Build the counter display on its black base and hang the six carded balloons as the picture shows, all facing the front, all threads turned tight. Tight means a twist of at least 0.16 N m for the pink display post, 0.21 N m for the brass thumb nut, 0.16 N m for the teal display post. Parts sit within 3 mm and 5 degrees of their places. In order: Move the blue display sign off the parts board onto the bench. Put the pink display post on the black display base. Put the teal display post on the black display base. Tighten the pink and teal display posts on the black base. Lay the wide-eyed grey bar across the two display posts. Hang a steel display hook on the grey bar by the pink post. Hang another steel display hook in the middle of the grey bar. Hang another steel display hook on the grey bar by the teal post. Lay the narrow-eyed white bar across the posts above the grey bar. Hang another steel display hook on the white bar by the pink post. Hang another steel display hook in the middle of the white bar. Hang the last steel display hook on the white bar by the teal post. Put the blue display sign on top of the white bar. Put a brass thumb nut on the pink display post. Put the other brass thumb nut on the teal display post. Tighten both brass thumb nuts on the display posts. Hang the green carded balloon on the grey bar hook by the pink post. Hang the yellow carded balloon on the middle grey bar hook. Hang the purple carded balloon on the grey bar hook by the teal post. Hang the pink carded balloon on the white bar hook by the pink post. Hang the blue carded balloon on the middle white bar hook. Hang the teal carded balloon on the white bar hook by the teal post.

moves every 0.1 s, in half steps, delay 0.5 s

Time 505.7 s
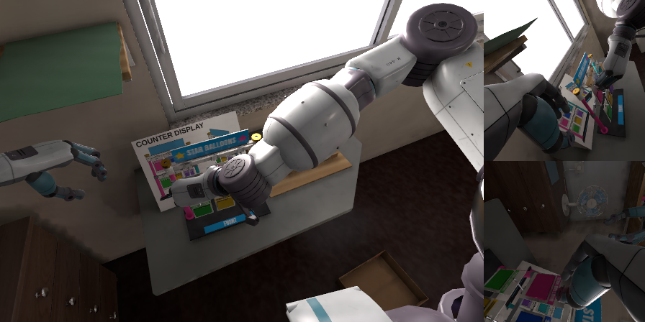C550 R458640344477567571405500469007t521539653i524577655m509554593e588562369 L404613330511598516444520419037t522470653i534414655m509414654e407594198

R498500516500484500500
R498502516497490499500
R496502515
R495502511
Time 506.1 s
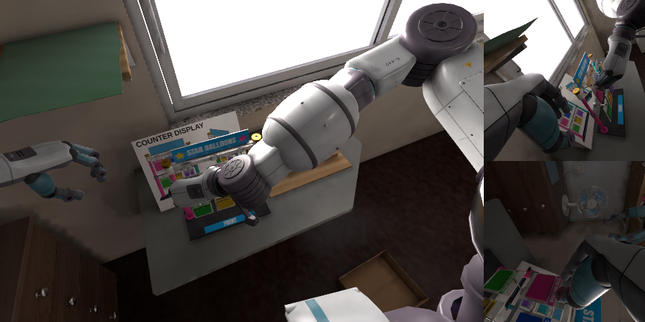C550 R457640344476566571405500467007t521539653i524577655m509554593e588561369 L403613329511598516445520419037t522470653i534414655m509414654e407594198

R497502507
hold
hold
hold
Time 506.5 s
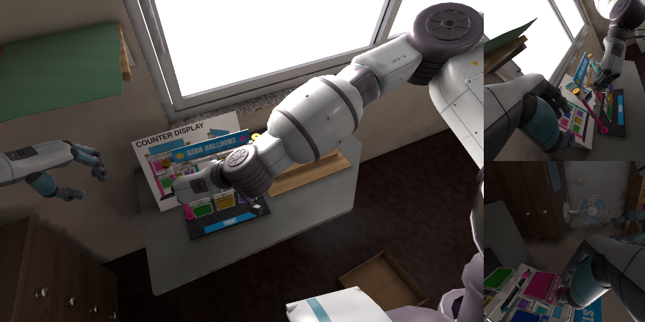C550 R456640347470567568408500460007t521539653i524577655m509554593e592562371 L403613329511598516445520419037t522470653i534414655m509414654e407594198

hold
hold
hold
hold
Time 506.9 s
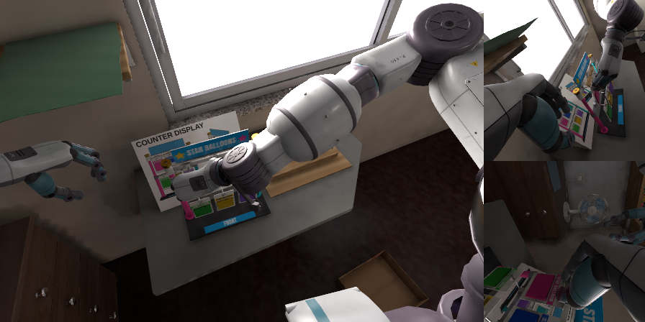C550 R456641348470567568408500460007t521539653i524577655m509554593e593562371 L403613329511598516445520419037t522470653i534414655m509414654e407594198

hold
R497500502500504500500
R495500503500510500500
R493500504500514500500
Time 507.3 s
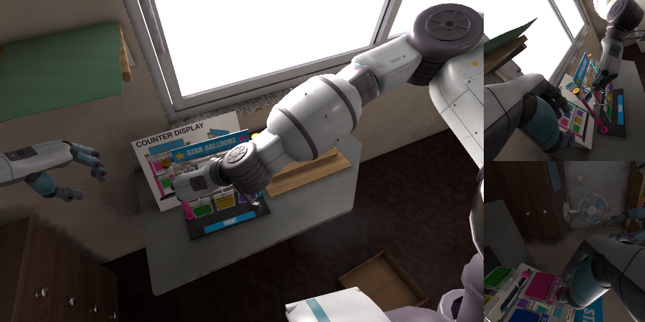C550 R456641348470567568408500460007t521539653i524577655m509554593e593562371 L403613329511598516445520419037t522470653i534414655m509414654e407594198

R493500504502512499500
R495500503502508499500
hold
hold
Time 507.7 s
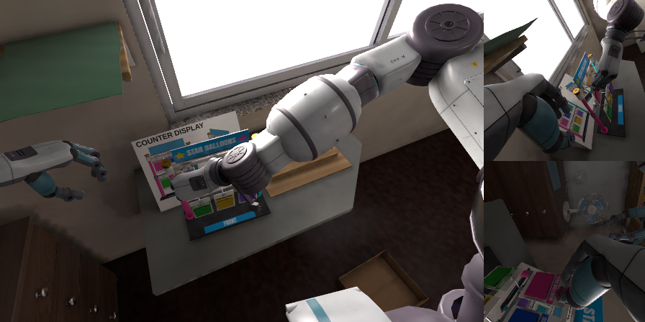C550 R456641349473567569407500463007t521539653i524577655m509554593e591563370 L403613329511598516445520419037t522470653i534414655m509414654e407594198

hold
hold
hold
hold
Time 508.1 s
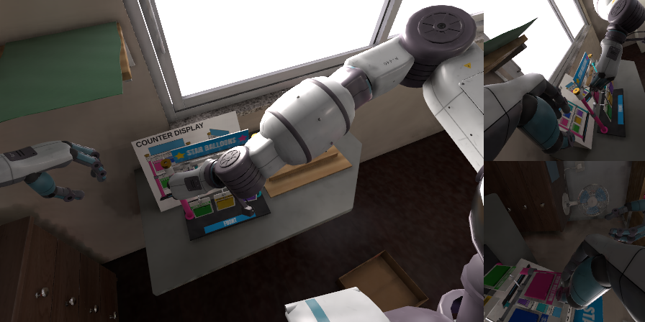C550 R455641349477567571405501469007t521539653i524577655m509554593e588562370 L403613329511598516445520419037t522470653i534414655m509414654e407594198

R502500496
R507500478
R514502459e497522507
R516512453e497546514
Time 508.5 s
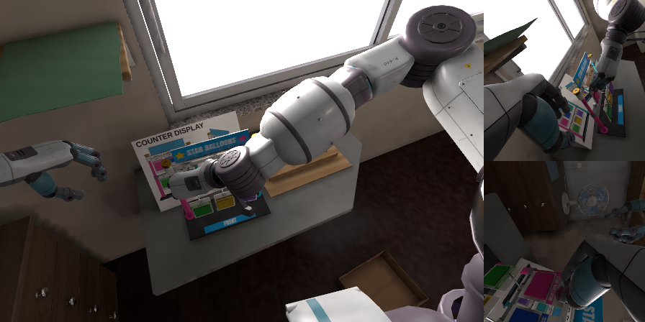C550 R455641349477567571405500469007t521539653i524577655m509554593e588562370 L403613329511598516445520419037t522470653i534414655m509414654e407594198

R515528458
R510560479e490576517
R504588495501500502500e495610521
R502610506e495620518
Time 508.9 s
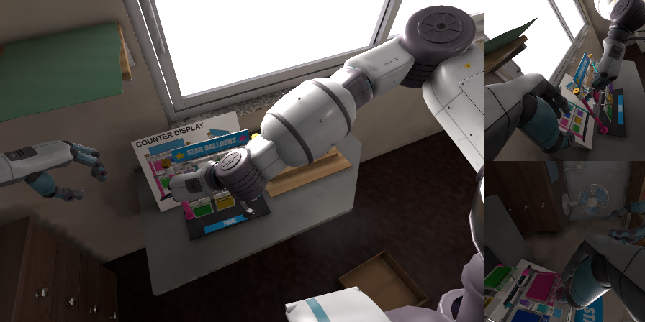C550 R456641345477567571405500469007t521539653i524577655m509554593e588564370 L403613329511598516445520419037t522470653i534414655m509414654e407594198

R500610507e499618513
R498600508e503618508
R496580515e508596504
R495548521
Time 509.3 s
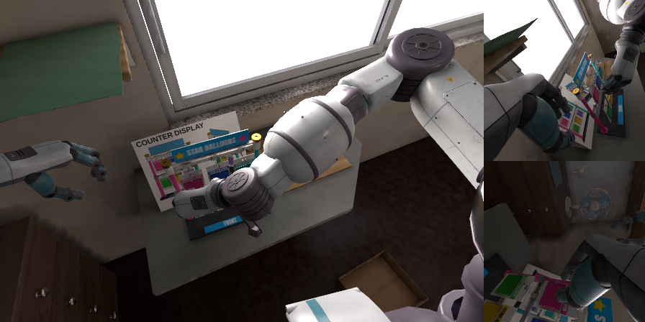C550 R459652340477567570405500469007t521539653i524577655m509554593e587580374 L403613329511598516445520419037t522470653i534414655m509414654e407594198

R497526517
hold
R499500503
hold
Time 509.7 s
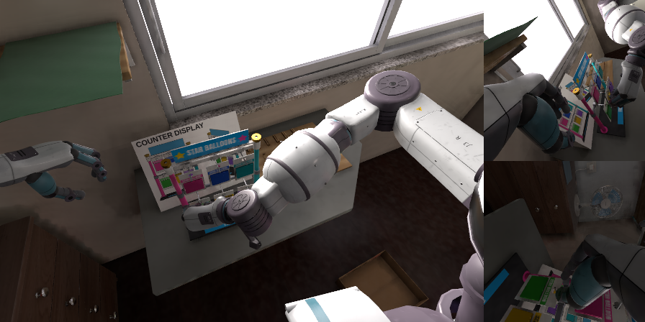C550 R458671342477567571405500469007t521539653i524577655m509554593e587602375 L403613329511598516445520419037t522470653i534414655m509414654e407595198

hold
R499500503
R498498508500496500500
R496496515502492499500
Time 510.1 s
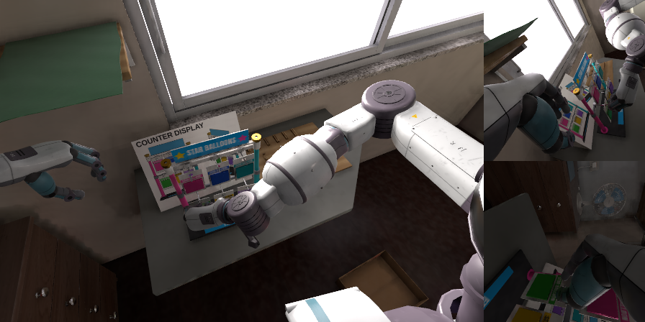C550 R457674344476567571405500469007t521539653i524577655m509554593e588605376 L403613329511598516445520419037t522470653i534414655m509414654e407595198

R496498515
R495500513
R495502511
R495500511
R497502507
hold
